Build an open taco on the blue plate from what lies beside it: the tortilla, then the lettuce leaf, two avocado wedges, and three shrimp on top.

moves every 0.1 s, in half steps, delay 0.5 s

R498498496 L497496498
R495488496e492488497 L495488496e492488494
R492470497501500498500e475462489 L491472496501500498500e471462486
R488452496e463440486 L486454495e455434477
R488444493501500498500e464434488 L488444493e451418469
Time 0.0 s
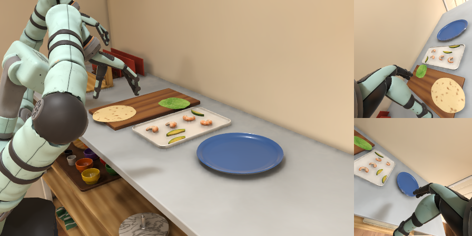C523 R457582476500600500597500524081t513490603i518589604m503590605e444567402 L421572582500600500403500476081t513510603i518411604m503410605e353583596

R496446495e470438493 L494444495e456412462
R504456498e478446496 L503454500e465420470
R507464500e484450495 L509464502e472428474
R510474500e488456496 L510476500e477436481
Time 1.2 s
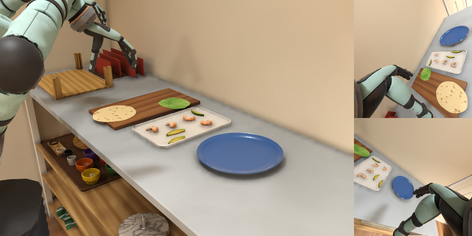C523 R457565476500600500597500524081t513490603i518589604m503590605e432542398 L421556582500600500403500476081t513510603i518411604m503410605e336550583

B510517535
B514524549
B517530560
B518533566
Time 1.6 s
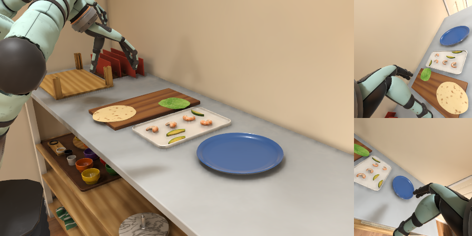C523 R457565476500600500597500524081t513490603i518589604m503590605e432542398 L421555582500600500403500476081t513510603i518411604m503410605e336551583

R493494501 B518533566
B517530562
B515526554
B511520541
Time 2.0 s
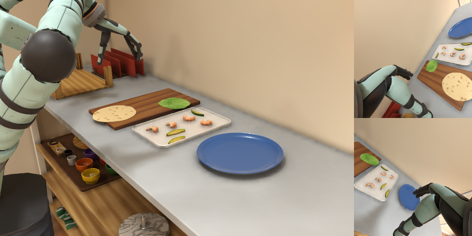C523 R458565499500600500593500536081t513490603i518589604m503590605e440542415 L409555600500600500407500464081t513510603i518411604m503410605e327551590

B507512525
L501494490
hold
hold
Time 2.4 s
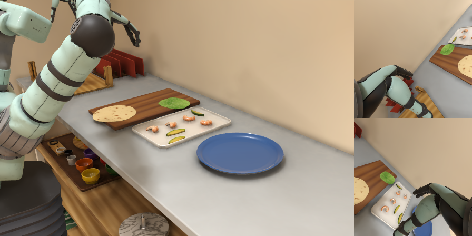C523 R452565538500600499585500553081t513490603i518589604m503590605e452542452 L385556627500600500415500447081t513510603i518411604m503410605e306551600

hold
hold
hold
hold
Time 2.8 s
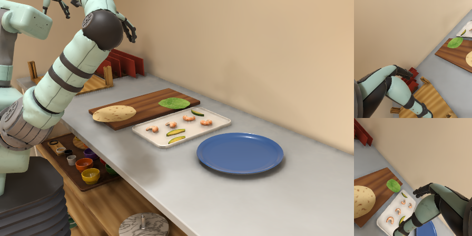C523 R449565550500600500581500558081t513490603i518589604m503590605e455542467 L376556634500600500419500441081t513510603i518411604m503410605e297550603

hold
hold
hold
E496500
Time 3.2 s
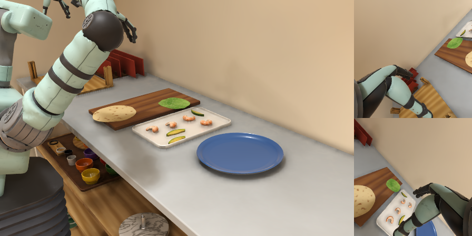C523 R449565549500600500581500558081t513490603i518589604m503590605e455542467 L377556634500600500419500442081t513510603i518411604m503410605e297551603

E477501
E446503
E413505
E388506
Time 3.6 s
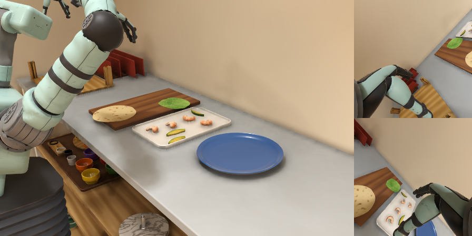C523 R449565549500600500581500558081t513490603i518589604m503590605e455542467 L377555634500600500419500442081t513510603i518411604m503410605e297551603

E379507
E387506
E412505
E447503
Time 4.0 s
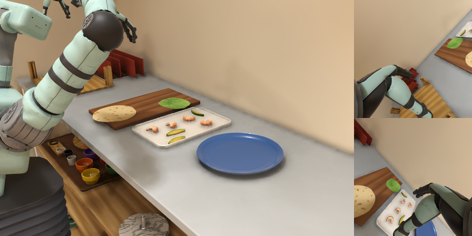C523 R449565549500600500581500558081t513490603i518589604m503590605e455542467 L377555634500600500419500442081t513510603i518411604m503410605e297551603

hold
hold
hold
hold
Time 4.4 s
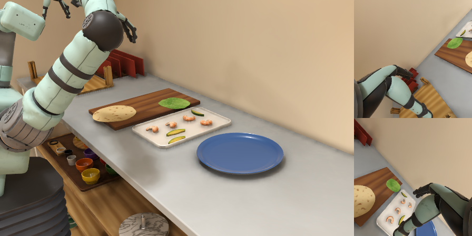C523 R449565549500600500581500558081t513490603i518589604m503590605e455542467 L377555634500600500419500442081t513510603i518411604m503410605e297551603

hold
hold
hold
Ri499500500m500493500
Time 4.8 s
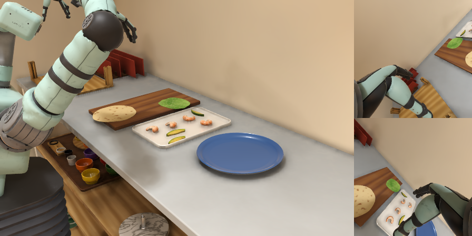C523 R449565549500600500581500558081t513490603i518589604m503590605e455542467 L377555634500600500419500442081t513510603i518411604m503410605e297551603

Ri497500500m500474495
Ri496500500m501456478
Ri496500500m502457461
Rm501475464
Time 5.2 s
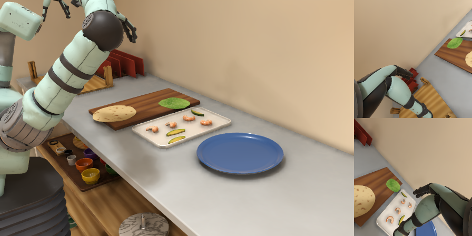C523 R449565549500600500581500558081t513490603i518589604m503590605e455542467 L377555634500600500419500442081t513510603i518411604m503410605e297551603

Rm500492480
Rm500499492
hold
R498502500t500503501i500497501
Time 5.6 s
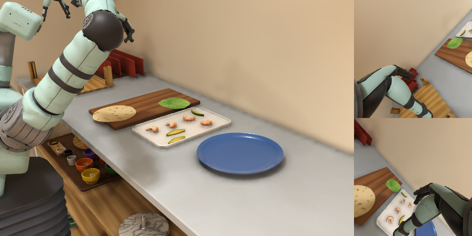C523 R449565549500600500581500558068t513490603i515589604m505552592e455542467 L377555634500600500419500442081t513510603i518411604m503410605e297551603

R495524513503498495500t500508501i500491501
R493548529506498491500t500511501i500488501
R489570543509498488500t500512500i500490499
R487584550512496486500t500511500i500495499
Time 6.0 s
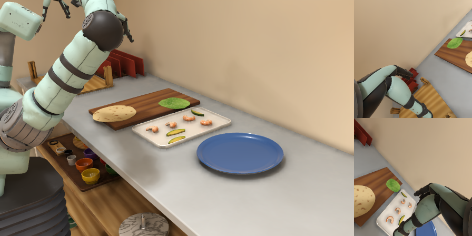C523 R449565549500600500581500558060t513489603i513588604m505537563e455542467 L377555634500600500419500442081t513510603i518411604m503410605e297551603

R485588552512496484500t500512500i500494499
R485588552512496484500t500513500i500489500
R479588550512496484500t500511500i500489500
R470588544515496483500t500504500i500496500
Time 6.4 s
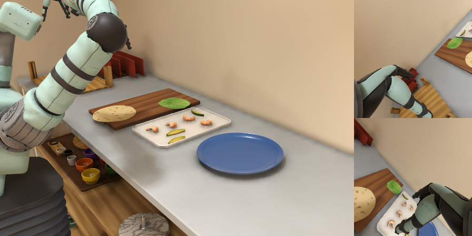C523 R448573554505600503581494559045t513499605i513576607m505537562e456543470 L377555634500600500419500442081t513510603i518411604m503410605e297551603

R453584532515494481500t501517496i502484496m501500498
R433576514515494481500t500501500i500497500m501500500
R415560495515496483500t500508498i500490498
R410544482512496484500t500494501i499505501e435476572
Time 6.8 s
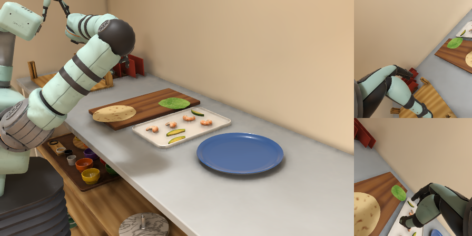C523 R445593566516598512577480560026t513513605i513566605m505537562e459549481 L377555634500600500419500442081t513510603i518411604m503410605e297551603

R427528478509496488500
R449516481506498493500t499495501
R472508489503500497500
R487502493
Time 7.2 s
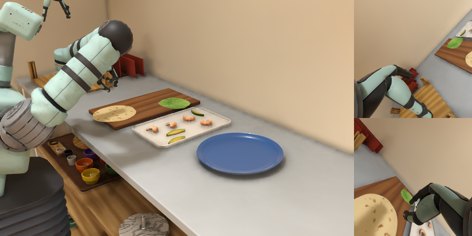C523 R433611572528593524571463560011t513523604i514556604m506537561e456551497 L377555634500600500419500442081t513510603i518411604m503410605e297551603

R495500495500500500500
hold
hold
hold
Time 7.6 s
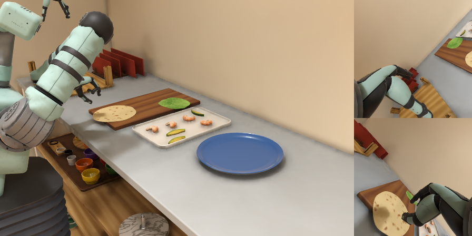C523 R419617568535589531567454558017t513519604i513560605m506537562e442547510 L376555634500600500419500442081t513510603i518411604m503410605e297551603

hold
R499494498
R499494496
hold
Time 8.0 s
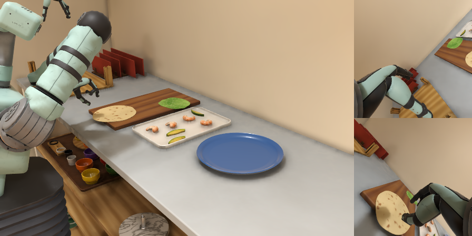C523 R418617568535588531566453558018t512518604i513560605m506537562e440547511 L377555634500600500419500442081t513510603i518411604m503410605e297551603

hold
R499500498
R499520498
R498544500e488518530
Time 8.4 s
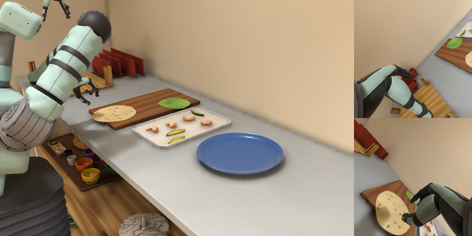C523 R418617568535588531567453558018t512518604i513560605m506537562e440547511 L377555634500600500419500442081t513510603i518411604m503410605e297551603

R498558500500498500500e474516537
R498560500e468514539
R500548498e475518533
R502532499e490520522
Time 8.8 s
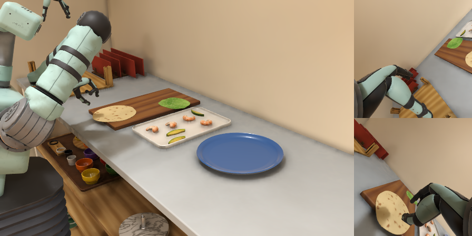C523 R418618568535588531567453558018t512518604i513560605m506537562e440547511 L377555634500600500419500442081t513510603i518411604m503410605e297551603

R504524501e498518516
R506520501e492516515
R507512504e494506507
R507502504e498500501
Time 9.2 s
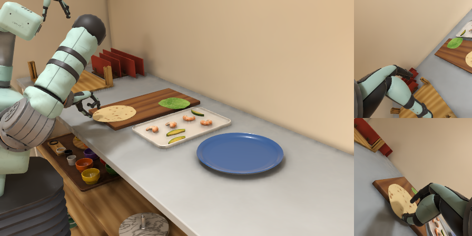C523 R418631568535588531566453559018t512518604i513560605m506537562e434550518 L377555634500600500419500442081t513510603i518411604m503410605e297551603

R506500501
Rt501497501
hold
hold
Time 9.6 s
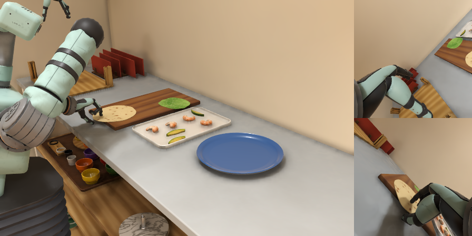C523 R419636569535588531566453559017t512519604i513560605m506537562e432553522 L377555634500600500419500442081t513510603i518411604m503410605e297551603

R500498500t501501500i500499500
R500496500t500504500i500497500
R500494498502500499500
Rt500504500i500497500
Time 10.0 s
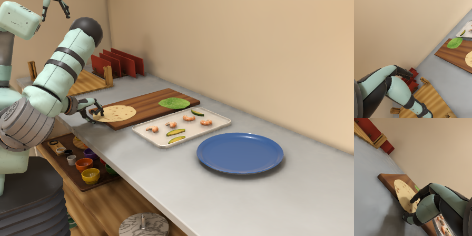C523 R420637570535588531566453559016t512520604i513560605m506537562e432552522 L376555634500600500419500442081t513510603i518411604m503410605e297550603

R499494496t500503500i500497500
R499494498t500503500i500497500
R499494498t500503500i500497500
R500494498t500503500i500497500
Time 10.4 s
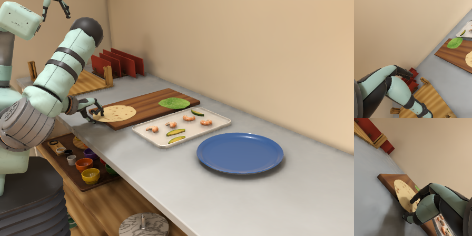C523 R420636570535588531566453559013t513522604i513558605m506537562e432552522 L377556634500600500419500442081t513510603i518411604m503410605e297550603

Rt500504500i500497500
Ri500497500
Rt500504500i500496500
R499494498t500504500i500496500
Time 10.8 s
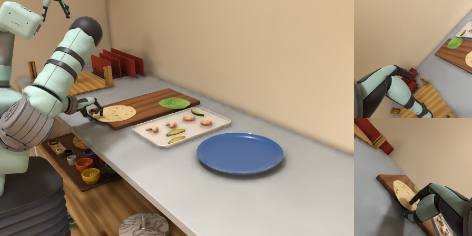C523 R420636570535588532566453558008t513526604i513555605m506537562e431552522 L377555634500600500419500442081t513510603i518411604m503410605e297550603

R500480498i500496500
R504462501t500504500i501496500
R507446504t500504500i501496500
R511434507t500504500i501496500
